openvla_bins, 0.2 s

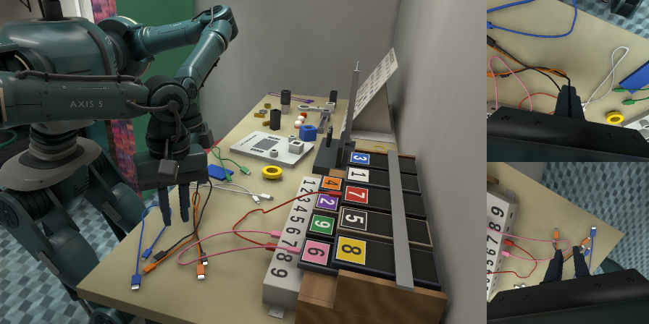R -118 93 621, -1 90 45, -92 16 -35, 20. L -96 37 848, 20 90 39, 23 -43 87, 2. Base. Camera 503, 1 -89 -45

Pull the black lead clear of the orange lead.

128 128 128 128 128 128 46 129 106 116 130 120 124 0 128 128 128
